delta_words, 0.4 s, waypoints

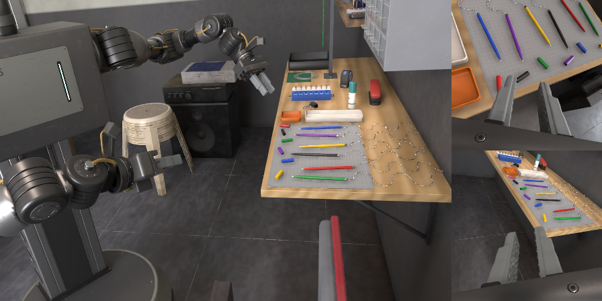R -152 379 734, 62 26 74, 75 -47 -47, 21. L 99 397 1219, 48 68 -55, -70 -8 -71, 26. Camera 531, -4 44 90, 100 9 0

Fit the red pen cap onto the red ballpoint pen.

R right 75 down 31 away 49 tipnear 5 ccw 8 tipleft 1 L right 31 down 78 away 8 tipaway 11 ccw 11 tipleft 8
